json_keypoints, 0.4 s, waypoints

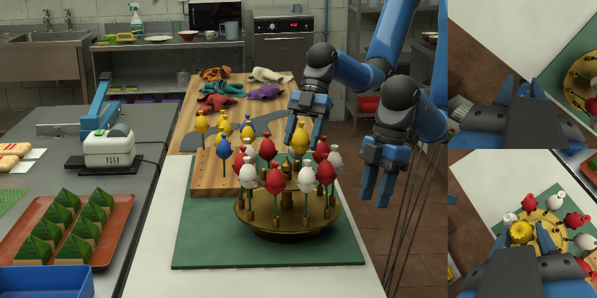R 463 282 269, 29 49 -82, 90 -44 5, 54. L 333 502 218, 21 12 -97, 50 -87 0, 38. Base. Camera 605 1625 738, 3 -94 -34, -100 -2 -4
{"right": {"points": [428.7, 222.8, 367.4, 429.6, 297.8, 266.7, 496.4, 265.4, 270.6]}, "left": {"points": [307.7, 487.6, 334.1, 347.5, 477.2, 217.8, 318.8, 527.1, 217.7]}, "base": [0.0, 0.0, 0.000]}

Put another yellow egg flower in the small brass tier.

{"right": {"points": [426.6, 202.9, 420.8, 429.3, 277.5, 319.8, 495.1, 242.8, 323.3]}, "left": {"points": [307.7, 487.6, 334.2, 347.5, 477.2, 217.8, 318.8, 527.1, 217.8]}, "base": [0.1, 0.1, 0.000]}
